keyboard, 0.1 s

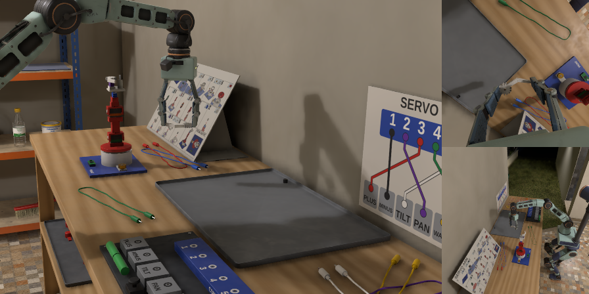R -117 344 1619, 0 100 0, -99 0 12, 78. Base. Camera 540, 0 25 97, 100 -1 0

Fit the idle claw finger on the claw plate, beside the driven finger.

> a8 r10 w6 q8 x9
